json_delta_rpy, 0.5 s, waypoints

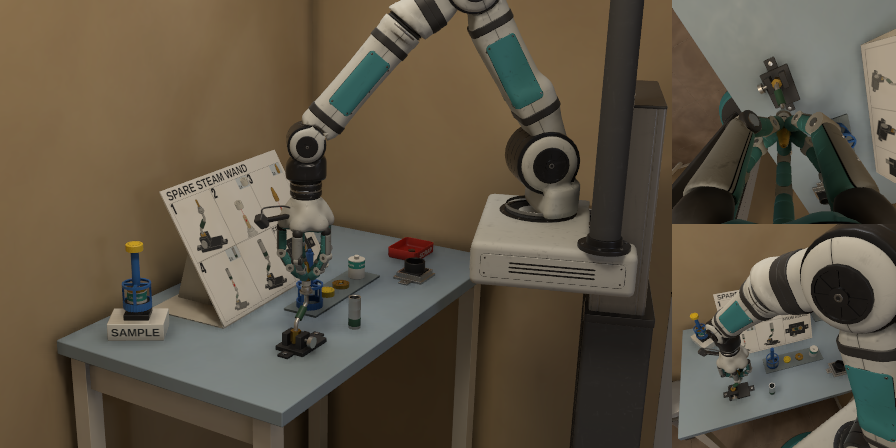R 480 146 149, 0 0 -100, -8 -100 0, 11, tips 0 -14 146, 13 -4 146, 8 11 146, -8 11 146, -13 -4 146. Base. Camera 10 1860 814, 22 -93 -31, -97 -24 1

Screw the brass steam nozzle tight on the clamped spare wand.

{"arm": {"position": {"x": 0.2, "y": -0.2, "z": 0.0}, "rotation": {"roll": -0.2, "pitch": 0.0, "yaw": -52.9}, "grip": 0.00, "thumb": {"thumb_x": 0.0, "thumb_y": 16.1, "thumb_z": -10.0}, "index": {"index_x": -19.0, "index_y": 8.7, "index_z": -13.0}, "middle": {"middle_x": -13.3, "middle_y": -16.6, "middle_z": -13.9}, "ring": {"ring_x": 13.1, "ring_y": -17.5, "ring_z": -14.6}, "little": {"little_x": 21.2, "little_y": 4.2, "little_z": -13.2}}, "base": {"forward": 0.0, "left": 0.1, "turn_left": 0.0}}
